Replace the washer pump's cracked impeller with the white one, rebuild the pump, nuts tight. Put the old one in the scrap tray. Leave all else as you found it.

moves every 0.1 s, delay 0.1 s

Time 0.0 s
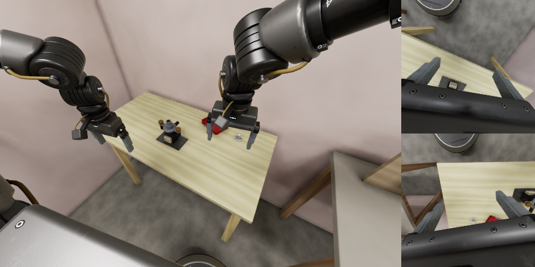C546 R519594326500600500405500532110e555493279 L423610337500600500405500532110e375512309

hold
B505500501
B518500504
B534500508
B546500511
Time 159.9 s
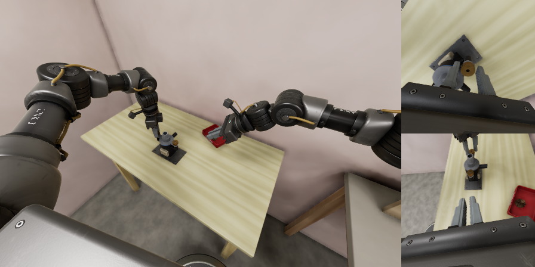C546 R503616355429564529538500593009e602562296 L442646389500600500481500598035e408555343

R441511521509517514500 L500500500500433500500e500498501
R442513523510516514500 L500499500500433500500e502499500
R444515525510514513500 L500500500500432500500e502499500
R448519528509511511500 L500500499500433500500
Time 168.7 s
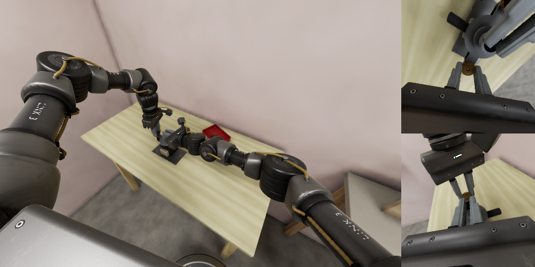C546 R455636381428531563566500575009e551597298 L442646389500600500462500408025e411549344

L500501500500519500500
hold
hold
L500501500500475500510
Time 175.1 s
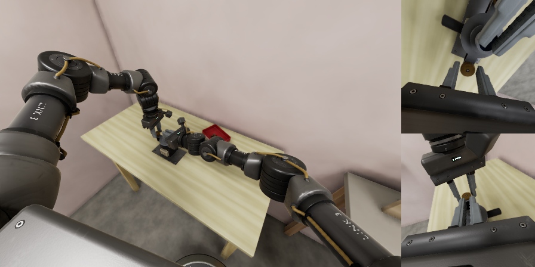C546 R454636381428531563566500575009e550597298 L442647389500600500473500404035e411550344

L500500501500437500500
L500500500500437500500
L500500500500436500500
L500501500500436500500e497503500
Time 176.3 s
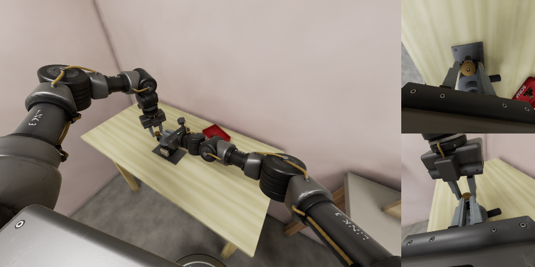C546 R454635381428531563566500575009e550597298 L442647389500600500577500564035e408556343

L500500500500436500500e502498501
Re499498500 L501500501500437500500
L500501500500445500479e499500500
L499502500499484500500
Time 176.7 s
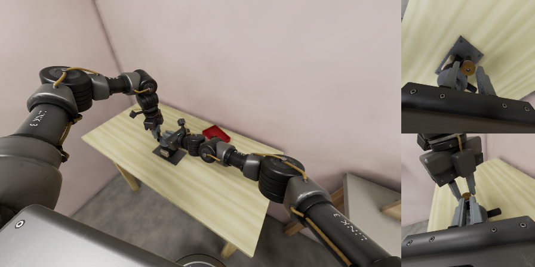C545 R454637381428531563566500575009e549598297 L442648389500600500502500600035e408558343

L501498501500529500500
L501500500500557500500
L501500500500565500500e506487501
L501500500500566500500
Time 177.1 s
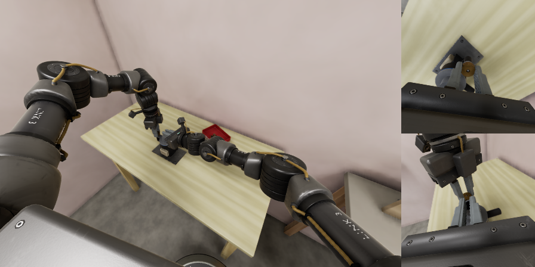C546 R454635381428531563566500575009e550596298 L442647389500600500516500599025e409554343

L501500500500566500500e502491500
L501500500500566500500e500498500
L500500500500565500500
L500500499500565500500e500501500
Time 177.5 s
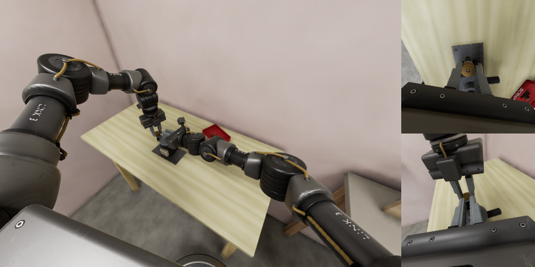C546 R454635381428531563566500575009e550596298 L442647389500600500586500551025e410551343

L500500499500565500500
L500500499500566500500e497500499
L500500499500564500500e499501500
L500500499500553500500
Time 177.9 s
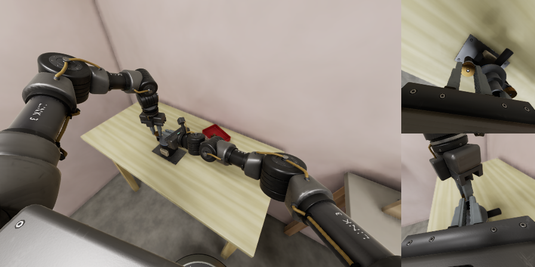C546 R454635381428531563566500575009e550596298 L442647389500600500594500467025e410550343

L500500499500542500500
L500500500500534500500e501499500
L500500500500531500500e497503499
L500500500500525500500
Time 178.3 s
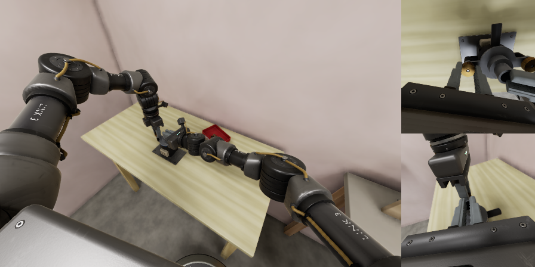C546 R454636381428531563566500575009e550597298 L442647389500600500559500419025e411550344

L499500500500518500500
R500500500500500500500 L500500500500495500500
hold
hold
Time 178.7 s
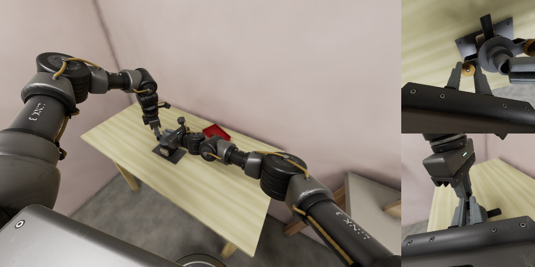C546 R454635381428530563566500575009e551596298 L442646389500600500545500411026e410551343

hold
hold
L500500500500504500500
L500500500500510500500
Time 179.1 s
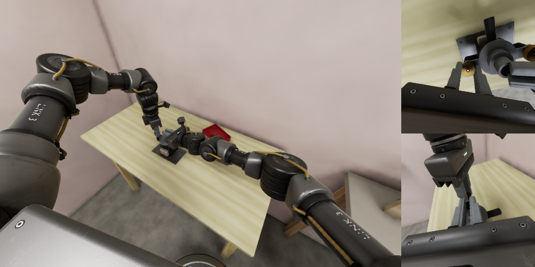C546 R454635381428530563566500575009e551596298 L442646389500600500546500411025e410551343

L500500500500515500500
L500500500500516500515e499502500
L500500500500512500500
hold
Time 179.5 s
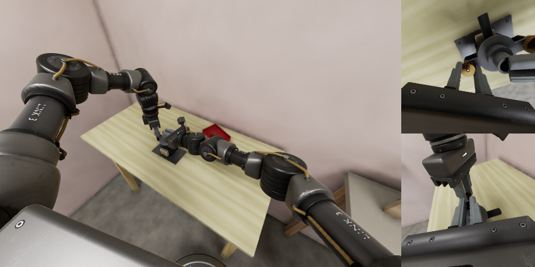C546 R454635381428530563566500575009e551596298 L442646389500600500533500405028e410551343

hold
R500499500 L501499500
R501495500 L501495500
R505489499500500500540 L500488500
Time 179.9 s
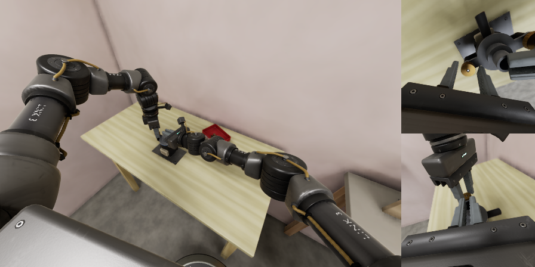C546 R454635381428531563566500575009e551596298 L442646389500600500529500404040e410551343

R517484495500500500540 L500475500
R530483490500500500540 L499464500
R543483486500500500530 L495454504
R549483485 L490451506500500500520
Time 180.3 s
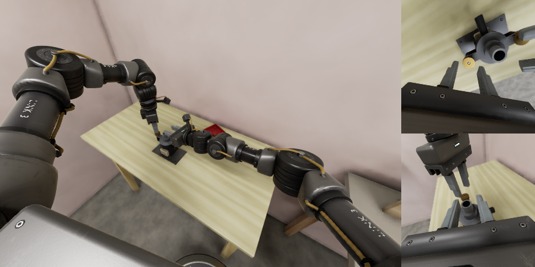C546 R462629378429531563566500575042e560594299 L442636389500600500529500404040e409546342

R548485486 L484454510
R541487487 L481462511
R530490490 L483474510
R519494494 L489484507
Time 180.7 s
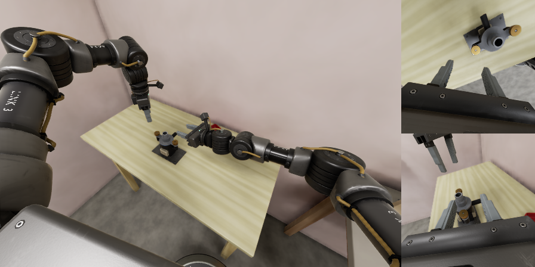C546 R479624373429531563566500575050e581591298 L436619393501600500529500404060e407537340

R509497497 L495493503
hold
hold
R500500500 L500500500
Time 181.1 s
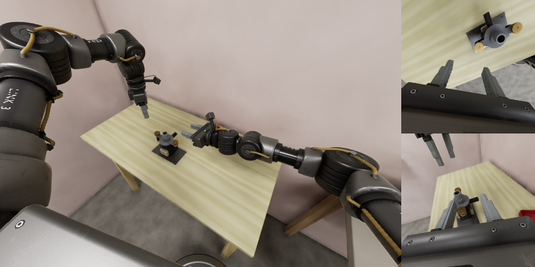C546 R483623371429531563566500575050e587590296 L434617394501600500529500404060e408535340

hold
hold
hold
hold
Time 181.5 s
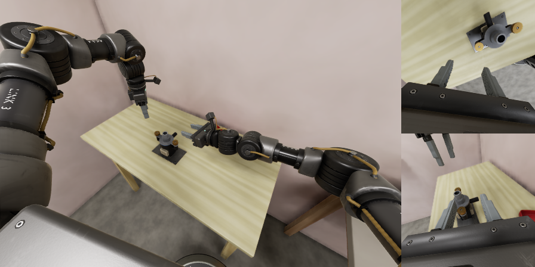C546 R483623371429531563566500575050e587590296 L434617394500600500529500404060e408535340

hold
hold
hold
hold
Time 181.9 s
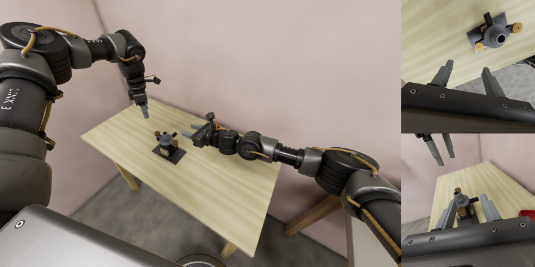C546 R483623371429531563566500575050e587590296 L434617394500600500529500404060e408535340

done
